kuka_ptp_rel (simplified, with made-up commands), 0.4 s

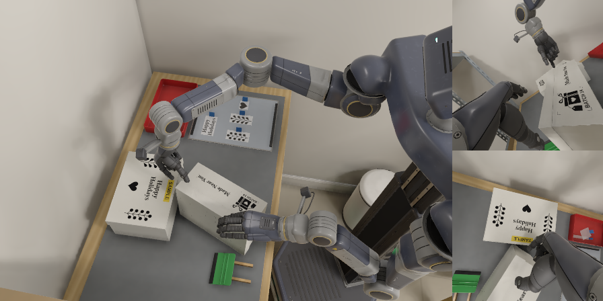R joints 27 92 -91 50 93 -87 71, 609 -183 224, -37 48 -80, 56 -57 -60, 41, tips 15 8 124, 15 85 126, 7 44 74, -10 40 66, -22 39 60. L joints -15 7 -13 124 -6 -66 7, 464 14 229, 44 -18 -88, -82 33 -47, 96, tips 15 12 123, 21 -106 124, 4 -106 125, -12 -107 122, -28 -103 103. Torso joints 676. Base. Camera 587 380 1209, -12 -53 -84, -98 21 1

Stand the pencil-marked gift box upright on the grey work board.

R: PTP_REL {A1 -1.80, A2 0.37, A3 -0.37, A4 -1.83, A5 1.01, A6 -0.69, A7 -0.86}
R: GRIP(41.2)
L: PTP_REL {A1 0.06, A2 -0.06, A3 0.04, A4 -0.01, A5 0.10, A6 0.07, A7 -0.07}
